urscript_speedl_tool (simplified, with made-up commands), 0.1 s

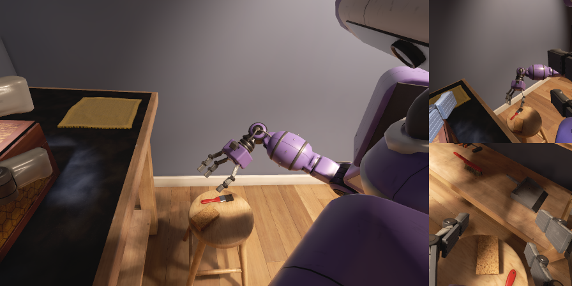R 44 578 583, -66 59 -47, -57 2 82, 92. L -183 96 167, 44 11 89, 90 -1 -44, 128. Camera 1251, 5 58 82, 100 -9 0

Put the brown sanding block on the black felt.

right: speedl(in_tool([-0.182, 0.026, 0.126, 0.31, -0.33, -0.33]), a=5)
right: rq_move(72)
left: speedl(in_tool([0.000, 0.000, 0.000, 0.00, 0.00, 0.00]), a=5)
left: rq_move(0)
